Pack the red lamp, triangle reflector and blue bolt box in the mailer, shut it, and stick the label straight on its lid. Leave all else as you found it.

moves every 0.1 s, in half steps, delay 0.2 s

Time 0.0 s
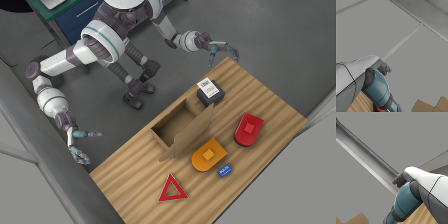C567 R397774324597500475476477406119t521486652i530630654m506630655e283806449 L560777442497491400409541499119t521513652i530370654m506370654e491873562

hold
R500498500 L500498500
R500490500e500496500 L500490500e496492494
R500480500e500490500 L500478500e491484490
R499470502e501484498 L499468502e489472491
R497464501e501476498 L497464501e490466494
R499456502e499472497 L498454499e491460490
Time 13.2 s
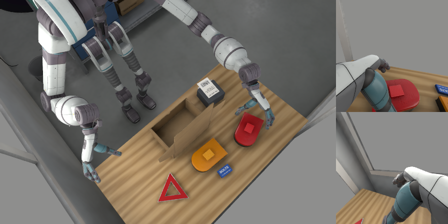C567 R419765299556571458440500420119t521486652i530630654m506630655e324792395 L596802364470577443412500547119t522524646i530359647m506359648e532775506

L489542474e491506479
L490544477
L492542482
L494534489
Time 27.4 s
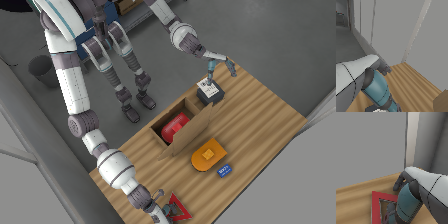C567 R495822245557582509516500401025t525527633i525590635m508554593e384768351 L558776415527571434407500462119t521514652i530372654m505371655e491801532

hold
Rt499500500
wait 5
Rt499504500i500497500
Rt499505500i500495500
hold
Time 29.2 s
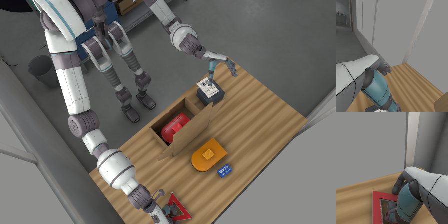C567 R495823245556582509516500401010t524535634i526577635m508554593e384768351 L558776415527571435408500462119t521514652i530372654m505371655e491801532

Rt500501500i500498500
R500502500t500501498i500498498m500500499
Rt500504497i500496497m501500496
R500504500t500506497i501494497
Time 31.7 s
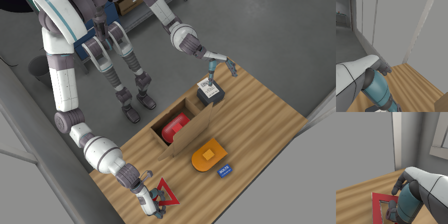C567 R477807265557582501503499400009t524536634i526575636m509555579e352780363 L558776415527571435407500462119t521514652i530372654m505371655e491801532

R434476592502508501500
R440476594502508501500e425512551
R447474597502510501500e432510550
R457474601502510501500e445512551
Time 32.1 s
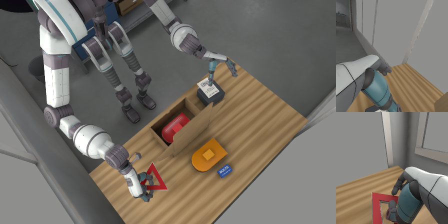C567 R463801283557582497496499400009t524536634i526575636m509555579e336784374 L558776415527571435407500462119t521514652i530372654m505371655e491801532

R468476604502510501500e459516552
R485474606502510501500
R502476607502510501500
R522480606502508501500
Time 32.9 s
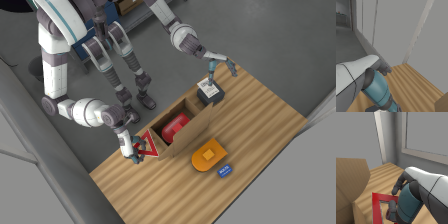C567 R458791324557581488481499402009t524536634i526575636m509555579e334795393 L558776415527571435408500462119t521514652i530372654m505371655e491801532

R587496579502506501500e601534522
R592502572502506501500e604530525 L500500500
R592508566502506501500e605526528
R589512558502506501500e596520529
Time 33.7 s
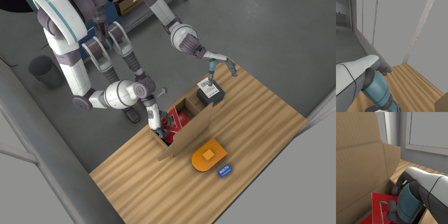C567 R490792353555582484472500404009t524536634i526575636m509555579e370805404 L558776415527571435408500462119t521514652i530372654m505371655e491801532

R509506506e509502504
Re502500501
hold
hold
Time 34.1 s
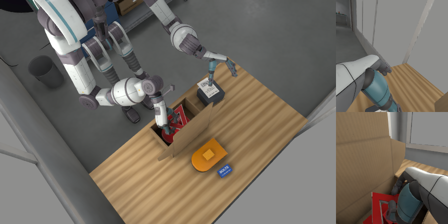C567 R495794355555582483470500405009t524536634i526575636m509556579e373806405 L558776415527571435408500462119t521514652i530372654m505371655e491801532

R501504503501502498500
R503508503500504500500
R506518507500504500500
R506526507500504500500
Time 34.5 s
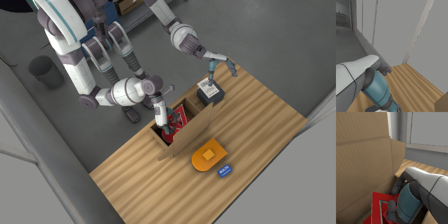C567 R495794355555582483469500405009t525536634i526575636m509556578e373806406 L558776415527571435408500462119t521514652i530372654m505371655e491801532

R505538509500504500500e494504515
R504544506500504500500e490504513
R501544503e488504513
R499542502500502500500e488504513
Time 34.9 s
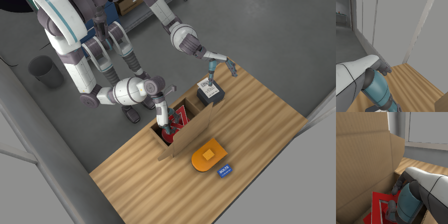C567 R496800357554582481467500406009t525536634i526575636m509556578e373807409 L558776415527571435408500462119t521514652i530372654m505371655e491801532

R500530500e491502507
R502520501e494500504
R500512500
R500508500
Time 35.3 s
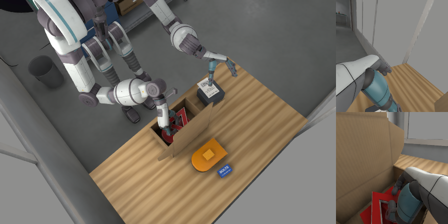C567 R496808357554582480465500406009t525536634i526575636m509556578e371807411 L558776415527571435408500462119t521514652i530372654m505371655e491801532

hold
hold
R500502500
hold
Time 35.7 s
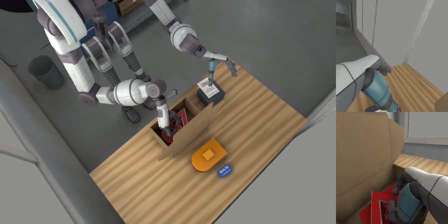C567 R496809357554582480465500406009t525536634i526575636m509556578e370807411 L558776415527571435408500462119t521514652i530372654m505371655e491801532

Rt500505498i501494497
R500500500t500502499i500498499
R500498500t500499500i500501500
hold
Rt500498500i500501500
R500496500i500502500
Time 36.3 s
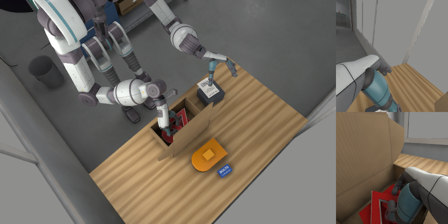C567 R496809357554582480466500406010t525535634i526576635m509556578e370808411 L558776415527571435408500462119t521514652i530372654m505371655e491801532

Rt500497500i499504500m500500501
R498492499t499495500i499508500m500499506
R495486502t499497500m500500507
R490472504t499500500m500500507
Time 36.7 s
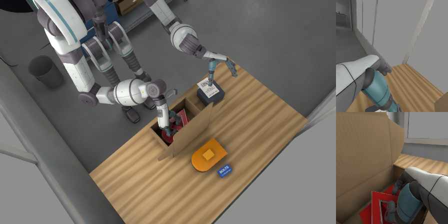C567 R496808357554582480466500406016t525532634i526580636m509556580e370807411 L558776415527571435408500462119t521514652i530372654m505371655e491801532

R484458507m500500507e501498492
R478440511m500499506e503496488
R472428517m500499505e505496489
R464424524m500499503e505498493
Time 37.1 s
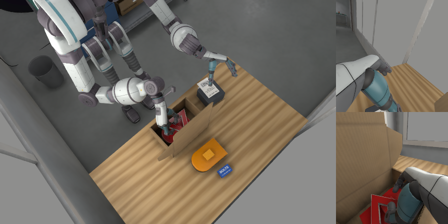C567 R493800358554582480465500406018t524531634i525584636m509555589e371807410 L558776415527571435408500462119t521514652i530372654m505371655e491801532

R458426528e502500496
R459438531m500500501e501500498
R464450531
R472470525
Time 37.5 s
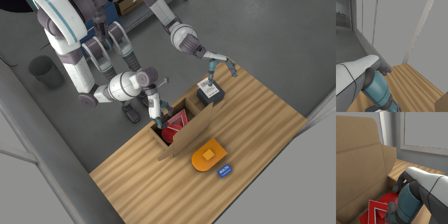C567 R485785363554581480465500406017t524532634i525584636m509554592e371807409 L558776415527571435408500462119t521514652i530372654m505371655e491801532

R482480517
R493492508
hold
R500500500
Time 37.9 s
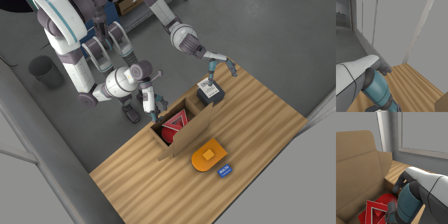C567 R480780367554582480465500406017t524532634i525584636m509554593e370807410 L558776415527571435408500462119t521514652i530372654m505371655e491801532

hold
L500498500
L506490502500502500500
L513480505500504500500
L527462509500508500500
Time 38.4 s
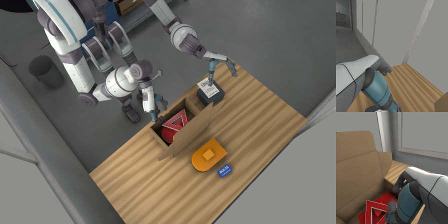C567 R480780367554582480465500406017t524532634i525584636m509554593e370807410 L558775415527571435407500462119t521514652i530372654m505371655e492801532

L537448511500510500500e548476504
L548430515500514500500e564466507
L555420518500516500500e572460508
L559414520500518500500e575456507
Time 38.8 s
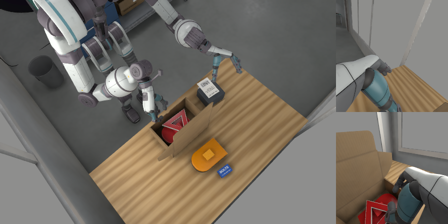C567 R480780367554582480465500406017t524532634i525584636m509554593e370807410 L565765417522571433405500469119t521514652i530372654m505371655e501797533

L559414520500518500500e573454506
L552422517500516500500e563456504
L542434513500512500500e550462503
L530454510500508500500e534474501
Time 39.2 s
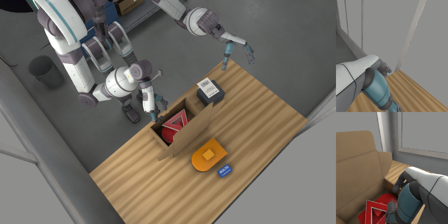C567 R481780367554582480465500406017t524532634i525584636m509554593e370807410 L576748421513571431402500481119t521514652i530372654m505371655e516788534

L521470506500506500500e521484502
L509486504e510494502
hold
hold
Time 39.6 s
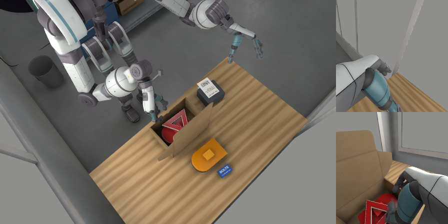C567 R480780367554582480465500406017t524532634i525584636m509554593e370807410 L580741422510571430401500486119t521514652i530372654m505371655e521783534

hold
hold
B500501499
B500503497
B499506494
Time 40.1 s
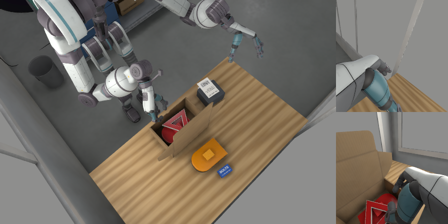C567 R480780367554582480465500406017t524532634i525584636m509554593e370807410 L580741422510571430401500486119t521514652i530372654m505371655e521783534

B499509492
B499512490
B499515488
B498517485
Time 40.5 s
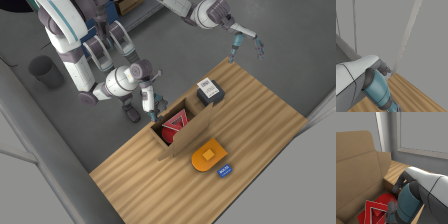C567 R480780368554582479463500407017t524532634i525584636m509554593e371807413 L581741421509571430401500488119t521514652i530372654m505371655e524783534

B498519483
B498521481
B498524479
B498526477
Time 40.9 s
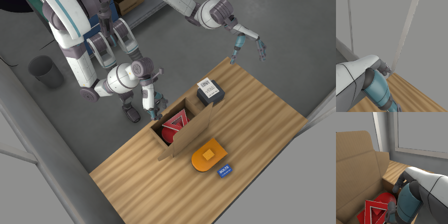C567 R480780370553582477459500409017t524532634i525584636m509554593e373807420 L583741418506571430400500492119t521514652i530372654m505371655e531783534

B497529475
B497530474
B497532472
B497534470
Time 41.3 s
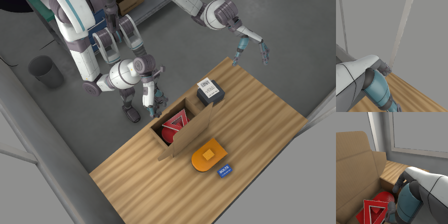C567 R479780373551582473453500412017t524532634i525584636m509554593e376807431 L585741414501571430400500499119t521514652i530372654m505371655e542783534

B497536469
B497537468
B497538467
B497539465
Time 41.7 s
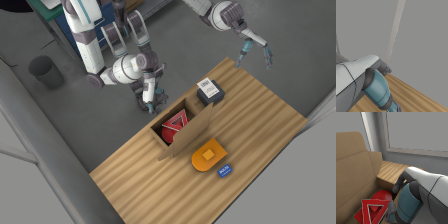C567 R479780377548582469445500416017t524532634i525584636m509554593e381807444 L588741409495571430400500508119t521514652i530372654m505371655e555783532

B497540464
B497541464
B497542463
R502500501 B497543463
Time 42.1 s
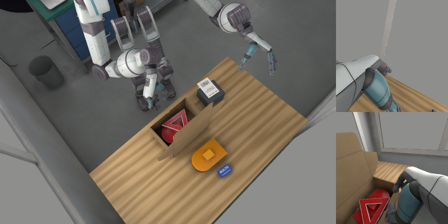C567 R478780382545582464437500422017t524532634i525584636m509554593e388807458 L591741402488571431402500518119t521514652i530372654m505371655e570783528

B497543462
B497543462
B497543462
B497543463
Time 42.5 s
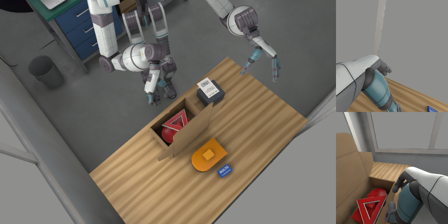C567 R479780387541582459429500429017t524532634i525584636m509554593e397807472 L593741395480571433404500528119t521514652i530372654m505371655e586783522

B496542463
B496542463
B497542463
B497541464
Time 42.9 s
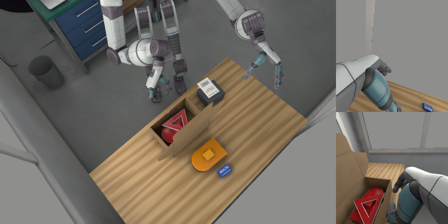C567 R480780391537582456423500436017t524532634i525584636m509554593e405807482 L594741389474571435407500537119t521514652i530372654m505371655e597783516

B497539465
B497538467
B497537468
B497536469
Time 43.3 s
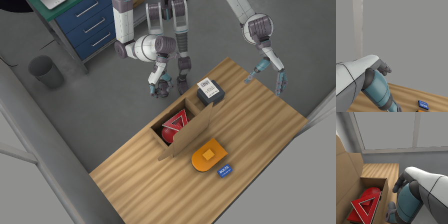C567 R482780396532582452416500445017t524532634i525584636m509554593e419807497 L595741381467571438412500547119t521514652i530372654m505371655e614783506

B497534470
B497532471
B498530473
B498529475
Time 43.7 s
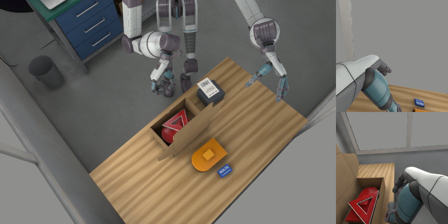C567 R483780400527582449412500453017t524532634i525584636m509554593e429807505 L595741375461571441416500555119t521514652i530372654m505371655e624783498

B498527477
B497524479
L500500500 B498522481
B498519483
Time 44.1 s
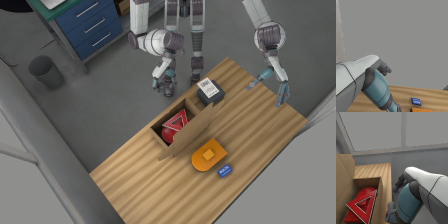C567 R485780403524582448409500459017t524532634i525584636m509554593e438807511 L594741370458571444420500560119t521514652i530372654m505371655e632783491

B498517485
B498514487
B499512489
B500510492
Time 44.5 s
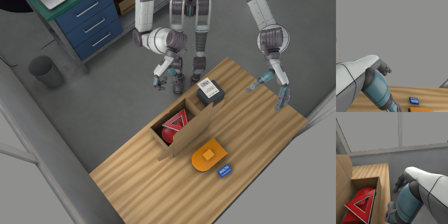C567 R486780404521582447407500463017t524532634i525584636m509554593e444807515 L593741367455571446423500564119t521514652i530372654m505371655e637783486

B500507494
B499504496
hold
hold
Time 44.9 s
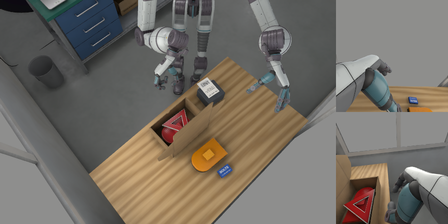C567 R486780405520582446406500465017t524532634i525584636m509554593e447807517 L593741366454571447424500565119t521514652i530372654m505371655e639783484

hold
hold
hold
hold
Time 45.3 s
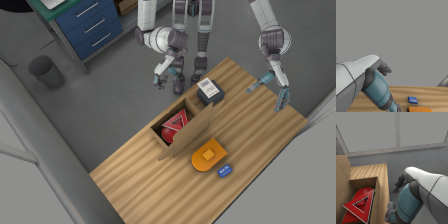C567 R486780405520582446406500465017t524532634i525584636m509554593e447807517 L593741366454571447424500565119t521514652i530372654m505371655e639783484

hold
hold
Lm500503500
Li497499499m500527497
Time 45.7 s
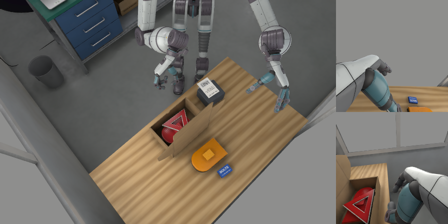C567 R486780405520582446406500465017t524532634i525584636m509554593e447807517 L593741366454571447424500565119t521514652i530372654m505371655e639783484

Li494498499m501561476
Li493498499m502565453
Li495496498m503546448
Li497498499
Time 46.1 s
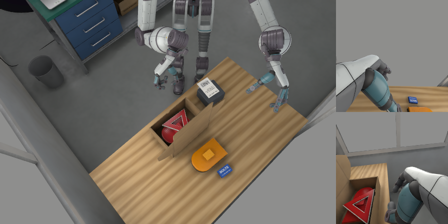C567 R486780405520582446406500465017t524532634i525584636m509554593e447807517 L593741366454571447424500565093t521514652i524372654m506428633e639783484

hold
Lm501502492
Li500501500m500500494
L497504497501502498500t500496501i500504501m500500495
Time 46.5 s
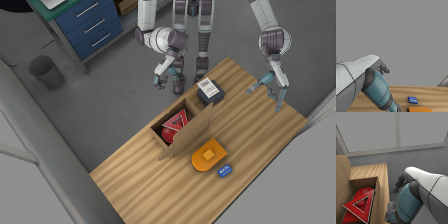C567 R486780405520582446406500465017t524532634i525584636m509554593e447807517 L593741366454571447424500565085t521514652i522370653m508446598e639783484

L495508491500506496500t500493502i500507502
L490518481499514493500t500490501i500509501
L486526471499520491500t500489500i500509501
L480536459499526487500t500491500
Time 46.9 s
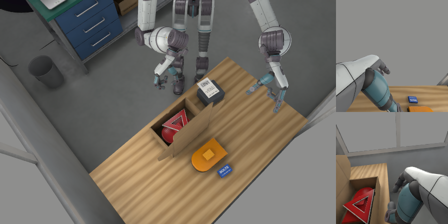C567 R486780405520582446406500465017t524532634i525584636m509554593e447807517 L592743364454572449427502569076t522507654i522377655m508446593e640783484

L477540452498530484500t500497500i500505500
L474546448499534482500t500499500i500502500
L474546448499536482500t500494501i500506501m500500499
L472544447496536483500t500499500i500501500m501500500
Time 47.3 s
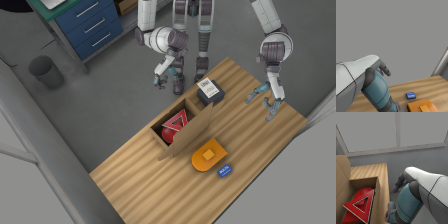C567 R486780405520582446406500465017t524532634i525584636m509554593e447807517 L587751355452577459444509582064t522500653i522385655m508446593e643780482

L472546447496536483500t500498500i500504500m500500499
L472546447499534482500t500495500i500507500m500500497
L474546448499534482500t500501500i500498500m499500500
L472546447498536484500m500500501
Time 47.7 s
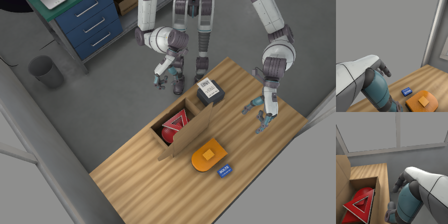C567 R486780405520582446406500465017t524532634i525584636m509554593e447807517 L582761345453583470467515593059t522496654i522390655m509446592e645775477

L472546447496536483500
L472544447497534481500
L471546449499534482500
L469546449499536482500
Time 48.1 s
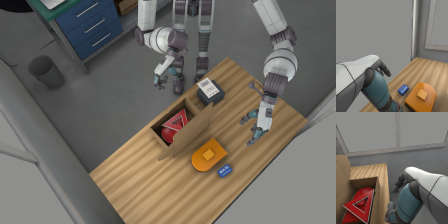C567 R486780405520582446406500465017t524532634i525584636m509554593e447807517 L577770335458589480493519598062t522498654i522386655m509446593e644769468

L469546449499536482500
L469544449497536481500
L469546449497534481500
L469546449499534482500
